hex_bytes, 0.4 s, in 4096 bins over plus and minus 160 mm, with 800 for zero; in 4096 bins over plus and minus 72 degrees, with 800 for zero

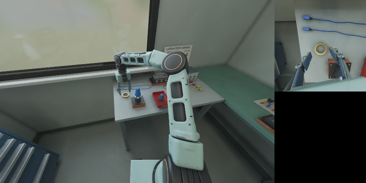R -104 518 565, 0 100 0, 89 0 45, 74. Camera 1438, 0 68 74, 100 0 0

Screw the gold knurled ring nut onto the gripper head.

82581D8BD800800800770
